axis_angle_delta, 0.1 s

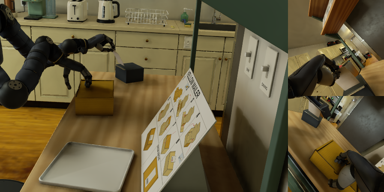R 475 1 945, 13 4 -99, 94 31 14, 59, tips 15 11 125, 21 82 125, 4 88 127, -12 83 122, -28 85 109. L 587 316 1036, 69 45 -57, -48 -31 -82, 0, tips 16 -44 122, 25 -52 125, 6 -53 125, -10 -41 57, -22 -41 52. Base. Camera 752 -1356 1425, 1 94 -35, 100 1 5

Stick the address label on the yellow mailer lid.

right position: -0.7 -0.2 0.5; rotation: -0.17 0.80 0.58 2.6; gripper: 5.6; thumb: 0.0 0.0 0.0; index: 0.0 0.1 0.0; middle: 0.1 -0.6 0.1; ring: 0.0 0.0 0.0; little: 0.0 -0.1 0.0
left position: -1.2 -2.8 0.3; rotation: 0.00 0.00 -1.00 4.0; thumb: 0.4 -2.8 -1.6; index: -0.6 1.8 -0.9; middle: -0.2 1.7 -1.1; ring: 0.0 0.0 0.0; little: 0.0 -0.1 -0.1
base: 0.0 0.0 0.0
